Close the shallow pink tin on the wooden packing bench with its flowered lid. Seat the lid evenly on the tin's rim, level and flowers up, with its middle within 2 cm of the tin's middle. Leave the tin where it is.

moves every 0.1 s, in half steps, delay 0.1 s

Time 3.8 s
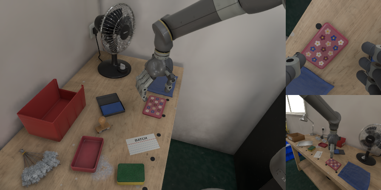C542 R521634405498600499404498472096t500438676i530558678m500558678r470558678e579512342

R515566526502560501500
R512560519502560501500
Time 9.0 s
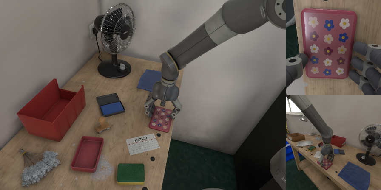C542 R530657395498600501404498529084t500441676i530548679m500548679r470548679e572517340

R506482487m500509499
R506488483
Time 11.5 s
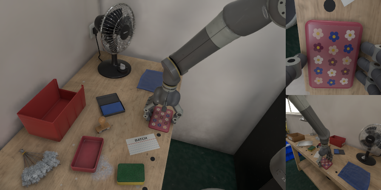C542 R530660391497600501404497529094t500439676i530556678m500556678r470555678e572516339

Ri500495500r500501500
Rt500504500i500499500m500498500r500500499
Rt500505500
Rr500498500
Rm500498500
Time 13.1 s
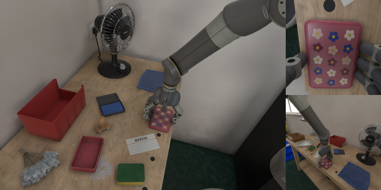C542 R530660391497600501404497529093t500439675i530555678m500555678r470555678e572516339

R493442493
R489416491499498502500
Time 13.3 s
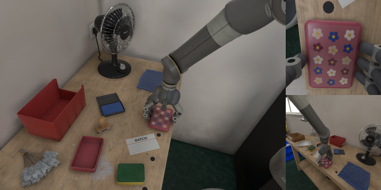C542 R530656390497600501405497530092t500439675i530555678m500555678r470555678e573515338

R478408486499496502500
R464414478499496502500
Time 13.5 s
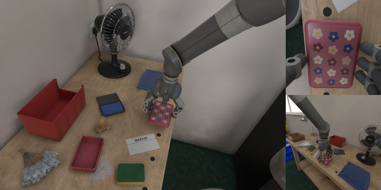C542 R528646389496600501404496528092t500439675i530555678m500555678r470555678e576510334

R445434464499494502500
R431456453499494502500
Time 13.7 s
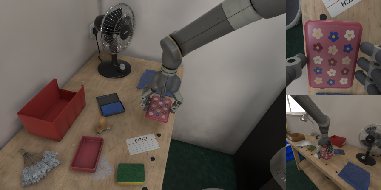C542 R523637386495600501404495527092t500439675i530555678m500555678r470555678e579507330

R421478449499494502500
R416492446499494502500
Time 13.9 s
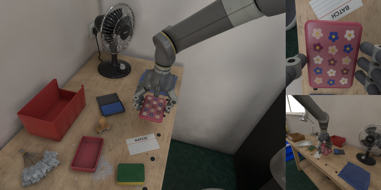C542 R515633380494600500403494525092t500439675i530555678m500555678r470555678e578506327

R417500444499494502500
R417500444498494503500
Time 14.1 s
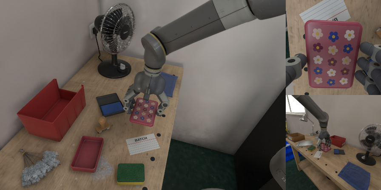C542 R505632374494600500403494522092t500439675i530555678m500555678r470555678e575507324

R419500445498494503500
R417500444500494504500
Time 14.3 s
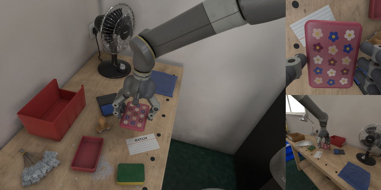C542 R496632368493600499402493520092t500439675i530555678m500555678r470555678e571509323

R417500444500494504500
R417502444498494503500
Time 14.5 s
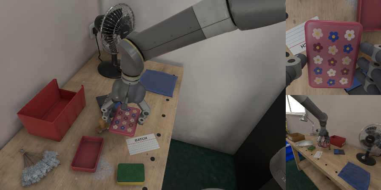C542 R487633362492600498402492518092t500439675i530555678m500555678r470555678e567512321

R419510445498494503500
R419520448500494504500
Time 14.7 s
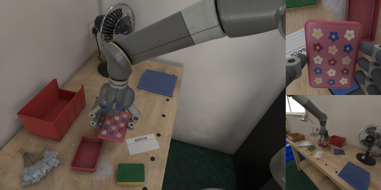C542 R477633355491600497402492516092t500439675i530555678m500555678r470555678e562516319

R426532452501494503500
R435540457500494504500
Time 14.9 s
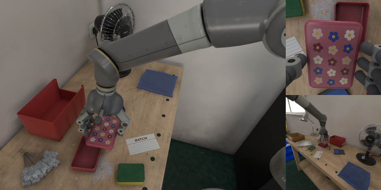C542 R468636349490599497401491513092t500439675i530555678m500555678r470555678e557520317

R455536470
R477524484501498503500
